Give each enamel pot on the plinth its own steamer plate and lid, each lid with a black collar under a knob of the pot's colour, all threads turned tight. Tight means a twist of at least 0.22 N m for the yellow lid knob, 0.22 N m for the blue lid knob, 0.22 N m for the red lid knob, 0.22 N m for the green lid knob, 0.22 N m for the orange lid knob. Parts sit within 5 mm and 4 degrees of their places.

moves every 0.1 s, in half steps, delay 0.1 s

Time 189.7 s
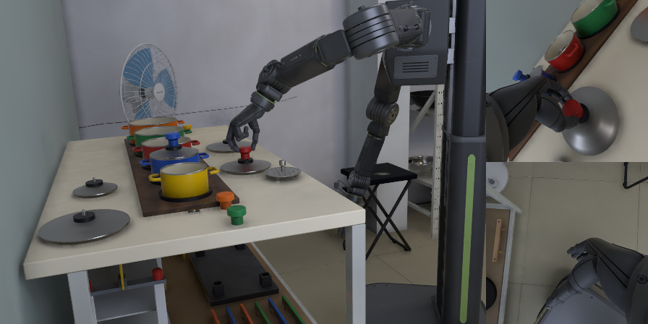C513 R587683704456563436507573568080t513490603i518589604m503590605r489590602l476588586e626569701 L496566565502600499599498484028t512481604i520441605m505442604r492467549l482466544e567498508

L502510501502614501500
L502512501502612501500
L501512503502612501500
L501512504504618501500r500499499l500499500
L502512505504622501500
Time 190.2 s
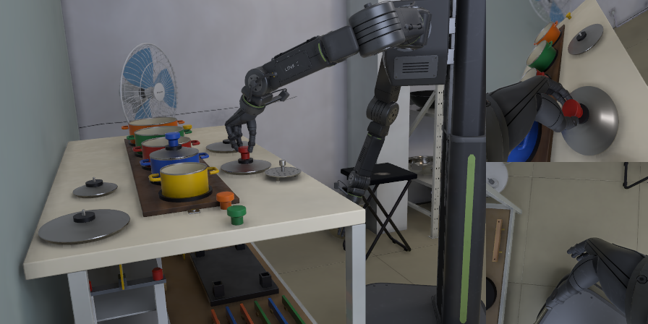C513 R587683704456563436507573568080t513490603i518589604m503590605r489590602l476588586e626569702 L496566565501600498562498422028t512481604i520441605m504442604r492466548l482466543e566497508

L504510506504624499500e432510550
L504510506504620499500e428508560
L505508504503608499500
L506504502503586499500t502484496i499507498m500507498r500499500
L506502502501558498500t500497500i500501500m500501500r500499500
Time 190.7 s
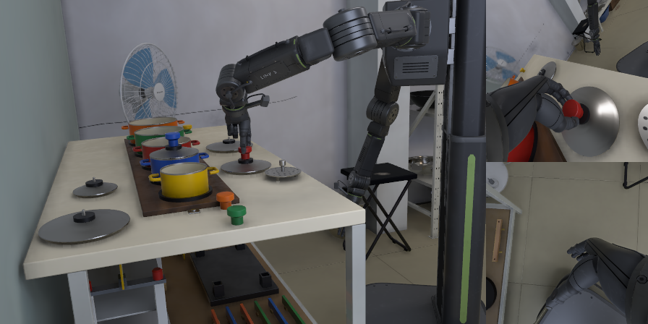C513 R587683704456564436507573568080t513490603i518589604m503590605r489590602l476588586e626569702 L496566566499600500483499401028t512482604i519442605m505442604r492465547l482465543e554498517

L504498499501522498500t499500500i500499500m500499500r500501500
L505498498501480498500t499501500i500498500m500498500r500501500
L505500498500442500500t500501500i500497500m500497500
L504500499500410500500t500502500i500497500m500497500
L504498501500390500500t501504500i500495500m500494500r500500502l500501502e566486445
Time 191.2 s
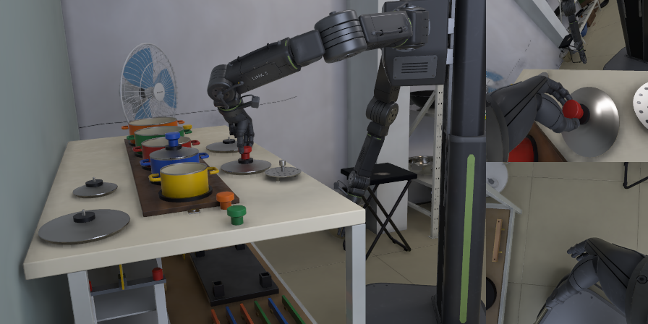C513 R587683704456563436507573568080t513490603i518589604m503590605r489590602l476588586e627569702 L497566566500600500473500404033t512485604i520439605m504440604r492465547l482465543e553499518

L502496501500380500500m501494500r500501503
L501496503502378501500i500497500m501496501l500502505
L501498503501382503500r500501505l500500503
L503496503503384503500l500500503
L502496505503386503500
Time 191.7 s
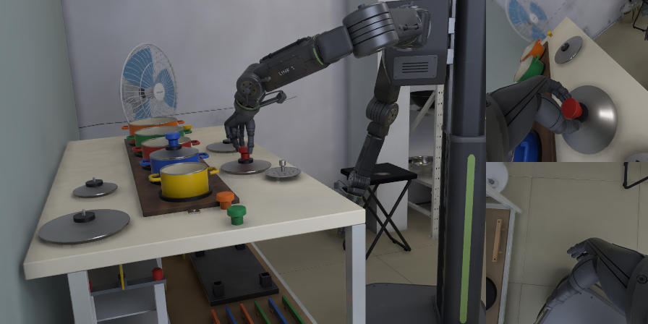C513 R587683704456563436507573568080t513490603i518589604m503590605r489590602l476588586e626569702 L497567565501600498552497415042t513488604i520434605m505433605r492466551l482467547e566497508

L501494504503384503500t500499500r499500502l501501502
L497496501502380505500l501501502
L496494499501376504500l500500501
L496494499501374504500l500500501
L498494499499376504500t500497500i500502500m500503500e433498546
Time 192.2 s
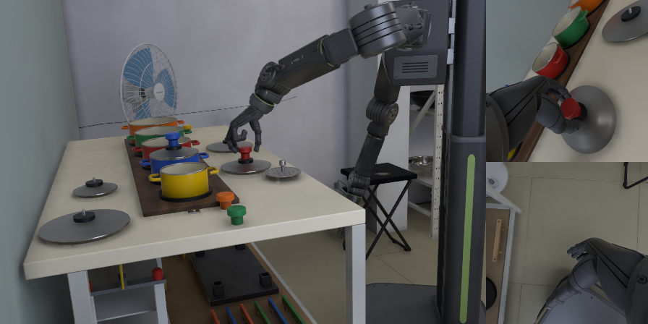C513 R587683704456563436507573568080t513490603i518589604m503590605r489590602l476588586e626569702 L497566565502600500598498482042t513488604i520434605m505433605r491467555l482467550e567497508

L500496500499388504500t500495500i500505500m500505500
L503498499497404503500t500495500m500505500
L503498499497436501500t500496500i500504500m500505500e455494537
Re502500505 Lt500496500i500504500m500505500
Lt500499500i500499500m500501500
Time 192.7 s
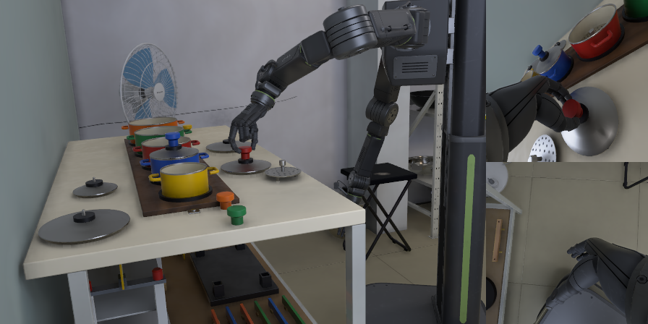C513 R587683704456563436507573568080t513490603i518589604m503590605r489590602l476588586e626569702 L497566565500600501583500556032t512483604i520439605m505439606r491467555l482467550e554497517

Lt501490498i500503499m500504498r500499499l500500499
Lt502480495i499508499m499508497r500500498l500500498
Lt503475492i499512497m499512495r500500497l501500498
Ll501500498
L502498501500504500500t502476493i499513497m500514496r500500498l501499498
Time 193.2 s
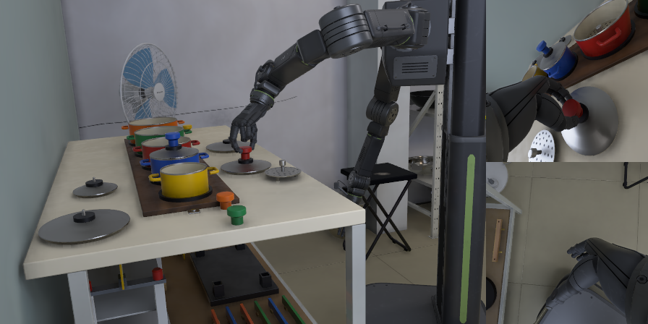C513 R587683704456564436507573568080t513490603i518589604m503590605r489590602l476588586e627569702 L497566565500600500582500558028t513481604i520440605m505440605r491466553l482467549e554497517

L502500501500526500500m500513496r500500498
L500502500500552500500t502476492r500500498l500500498
L501504498500582500500r500500498l500500498
L501506498500604500500t502477493i498511497m500512496r500500498
L500506500500618500500
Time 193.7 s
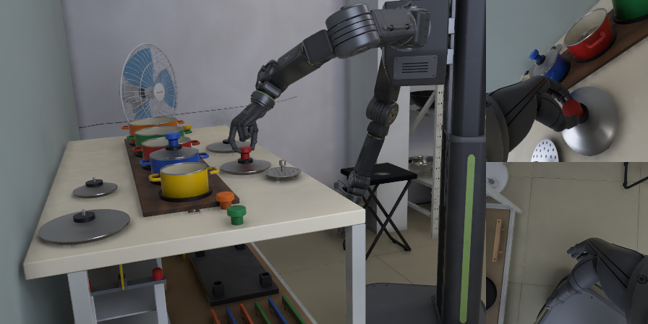C513 R587683704456563436507573568080t513490603i518589604m503590605r489590602l476588586e627569702 L497566565501600500593499537028t513481604i520440605m505441605r491467550l482466546e558497514

L500508500500622500500t501478493m500511496r500499498l500499498
L502510501502620501500e535494478
Re500500500 L502510501502616501500t501477493
L502510501502612501500t502476492i499512497m500512496r500499499
L502512501502612501500t503476492
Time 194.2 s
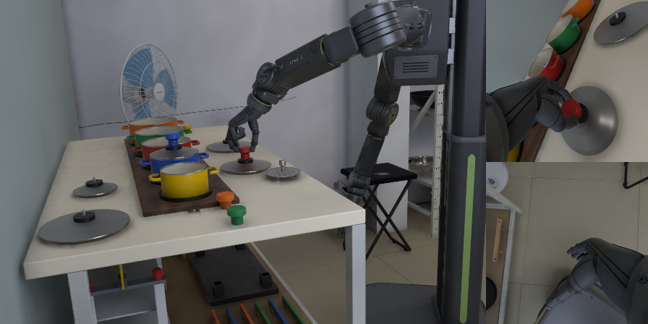C513 R587683704456563436507573568080t513490603i518589604m503590605r489590602l476588586e626569702 L497566565502600499589498455028t512481604i519440605m505441605r492466548l482465543e568497507

L502512501502614501500r500499499
L501510503504618501500r500499499
L503510503504622499500
L505508504504624499500
L506506502503616499500
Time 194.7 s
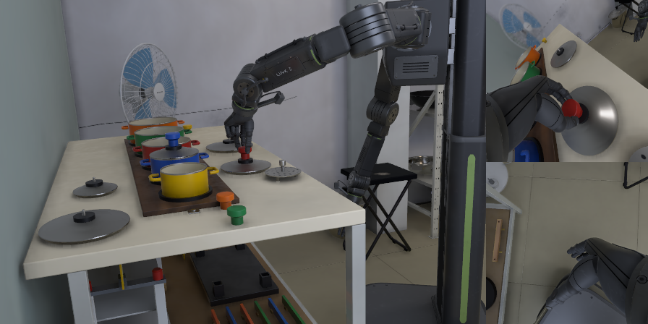C513 R587683704456563436507573568080t513490603i518589604m503590605r489590602l476588586e626569702 L496566566500600498527498404028t512481604i520441605m505441604r492464547l482465543e562497511

L506504502503604499500t503476493m500511497
L504502499501578498500t501488498i500505499m500505499e449504550
L504498499501548498500t500499500i500499500m500499500
L504496499501508498500t500501500
L504498499501468498500t500501500i500498500m500498500
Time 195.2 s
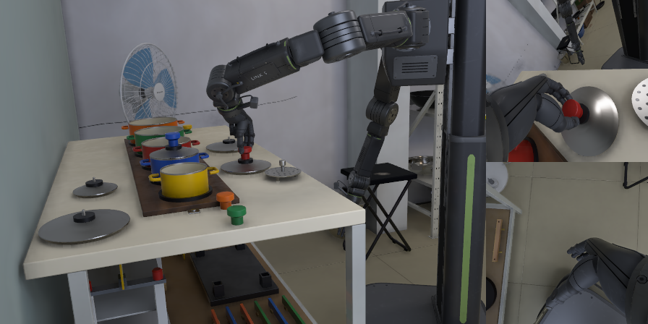C513 R587683704456563436507573568080t513490603i518589604m503590605r489590602l476588586e626569702 L497566566499600500462499407029t512482604i520440605m505441605r492464547l482465543e551499521

L504498499500432500500t500502500i500498500m500498500
L504498501500404500500t500503500i500497500m500497500
L502496501499388502500t500505500i500495500m500495500r500502502l500501503
L502498501500380500500t500503500i500497500r500502505e566486451
Re501500503 L501498503501378503500t501502500r500501504l501502503
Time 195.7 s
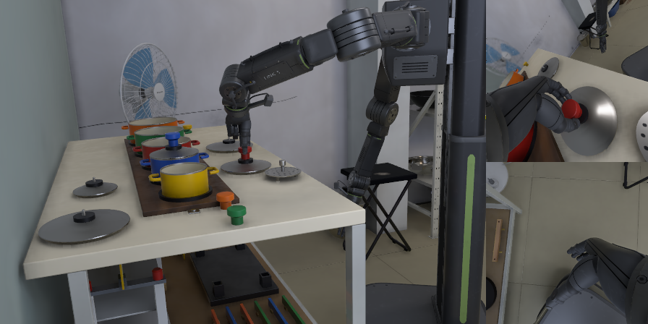C513 R587683704456563436507573568080t513490603i518589604m503590605r489590602l476588586e626569702 L497566565500600498508498400038t512486604i520436605m505436605r492465547l482465544e559498513

L501496503503382503500i500499500r500500503l501501503
L502496505503384503500r500499504l501501503
L502496505503386503500l500500503
L501496503503382503500
L497494501502378505500r500500501
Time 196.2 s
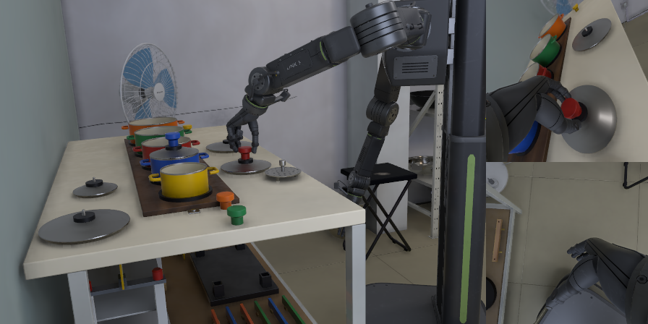C513 R587683704456564436507573568080t513490603i518589604m503590605r489590602l476588586e627569702 L497567565502600498585497447042t513488604i520434605m505433605r492465554l482467549e568497507

L496494499500376506500r500501501
L496494499500374506500
L497496497499380504500t500495500i500504500m500504500e432496548
L501496498499392504500
L503496499497414503500t500495500i500504500m500504500
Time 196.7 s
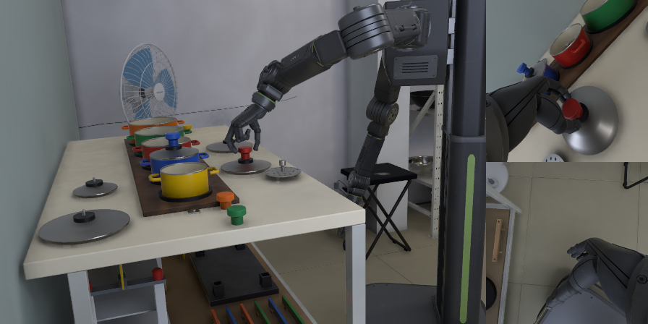C513 R587683704456564436507573568080t513490603i518589604m503590605r489590602l476588586e626569702 L497566565501600501597499522041t513487604i520434605m505434605r492466555l482467550e561497511

L504498499497446501500t500496500i500504500m500504500
Lt500496500m501504500
Lt500496500i500499500m501504500
Lt501494499i500502500m500502499
Lt501485496i499507499m499506498r500500498l500500498
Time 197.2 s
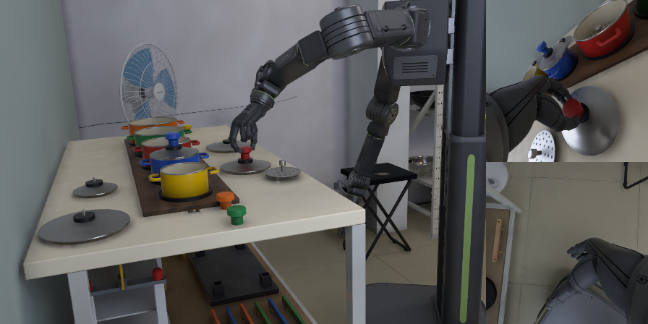C513 R587683704456563436507573568080t513490603i518589604m503590605r489590602l476588586e626569702 L497566565500600500582500558031t512483605i520438605m506440605r492466555l482467550e554497517

Lt502481495i499510498m499508497l501500498
Lt501484496i499508499m500507498r500500497
Lt502484496i499510498m500508498l501499498
L500500500500510500500r500500498
L500500500500532500500r500500498l500500498
L498502499500562500500e537496468
L498504499500590500500t501481495i499511498m500508498r500500498l500500498
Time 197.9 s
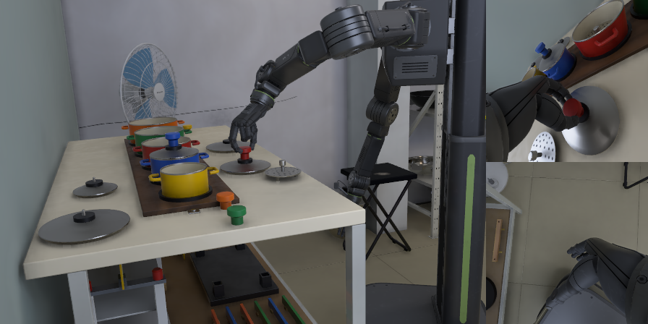C513 R587683704456563436507573568080t513490603i518589604m503590605r489590602l476588586e626569702 L497566565500600500585500553028t513481604i520439605m505441605r492466551l483466546e555497516

L500504500501608498500t501478493i498512497m500509497r500500498
L500506500503618499500t501475492i498513497m500510496r500500498l500499498
L500508500502622501500r500499498
L500508500502620501500
L500510500502616501500t502476492l500499499
